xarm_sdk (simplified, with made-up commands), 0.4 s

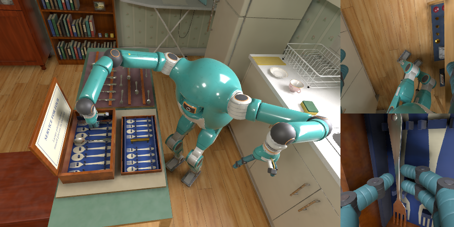R 566 -311 46, -28 -34 -90, 57 69 -44, 8, tips 0 -13 145, 12 12 147, -12 12 147. L 319 440 186, -1 0 -100, 57 -82 -1, 126, tips 0 75 145, 12 -74 147, -12 -74 147. Base. Camera 897 403 914, -56 -40 -73, -66 74 10
right.set_servo_cartesian([566.0, -311.2, 45.8, -153.9, -0.1, 140.4])
right.set_gripper_position(56)
right.move_thumb(0.0, -13.1, 145.1)
right.move_index(11.5, 12.3, 146.7)
right.move_middle(-11.5, 12.3, 147.0)
left.set_servo_cartesian([319.0, 440.0, 185.8, -179.7, 0.5, 34.9])
left.set_gripper_position(850)
left.move_thumb(0.0, 75.1, 145.4)
left.move_index(11.5, -74.0, 146.6)
left.move_middle(-11.5, -74.0, 146.6)
base.move(0.0, 0.0, 0.0)

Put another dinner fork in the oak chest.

right.set_servo_cartesian([567.5, -308.4, 114.3, -154.0, -0.1, 140.4])
right.set_gripper_position(62)
right.move_thumb(0.0, -13.2, 145.5)
right.move_index(11.5, 11.9, 146.6)
right.move_middle(-11.5, 12.4, 147.1)
left.set_servo_cartesian([318.7, 440.1, 186.0, -179.7, 0.5, 34.9])
